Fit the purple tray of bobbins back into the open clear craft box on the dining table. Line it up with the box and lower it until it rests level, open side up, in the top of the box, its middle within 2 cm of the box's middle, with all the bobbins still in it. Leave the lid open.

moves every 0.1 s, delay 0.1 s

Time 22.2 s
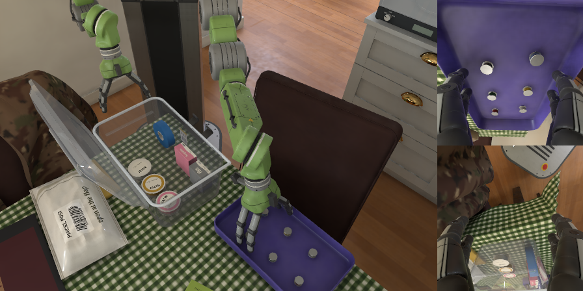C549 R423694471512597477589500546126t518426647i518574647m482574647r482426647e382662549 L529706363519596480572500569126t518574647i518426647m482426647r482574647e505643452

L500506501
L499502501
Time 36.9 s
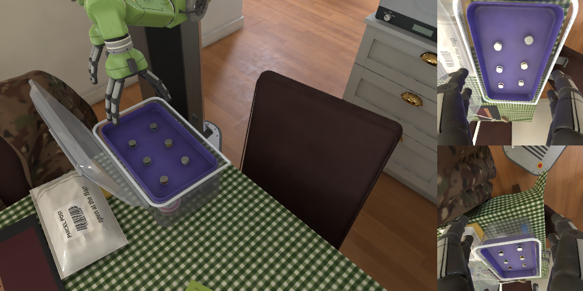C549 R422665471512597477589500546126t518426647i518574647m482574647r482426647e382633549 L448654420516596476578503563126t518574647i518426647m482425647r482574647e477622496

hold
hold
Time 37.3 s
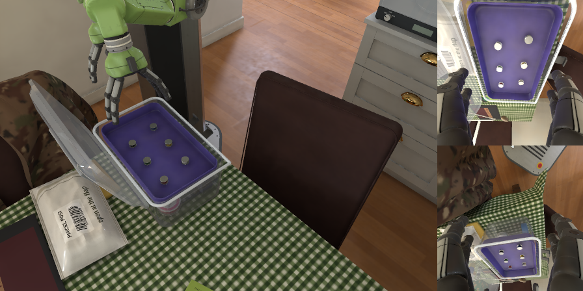C549 R422665471512597477589500546126t518426647i518574647m482574647r482426647e382633549 L448654420516596476578503563126t518574647i518426647m482425647r482574647e477622496

hold
hold
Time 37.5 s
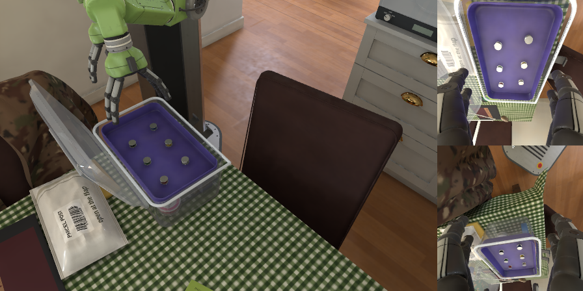C549 R422665471512597477589500546126t518426647i518574647m482574647r482426647e382633549 L448654420516596476578503563126t518574647i518426647m482425647r482574647e477622496

hold
hold
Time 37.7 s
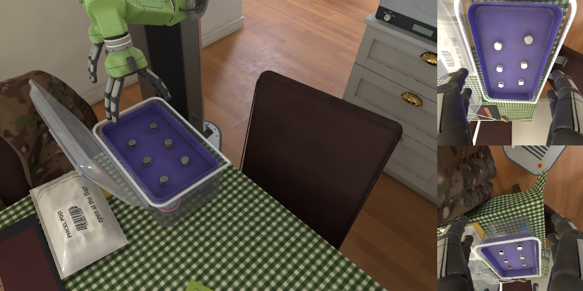C549 R422665471512597477589500546126t518426647i518574647m482574647r482426647e382633549 L448654420516596476578503563126t518574647i518426647m482425647r482574647e477622496

hold
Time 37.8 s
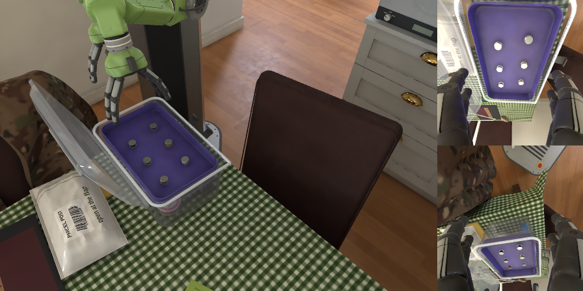C549 R422665471512597477589500546126t518426647i518574647m482574647r482426647e382633549 L448654420516596476578503563126t518574647i518426647m482425647r482574647e477622496

hold
L501499501
done
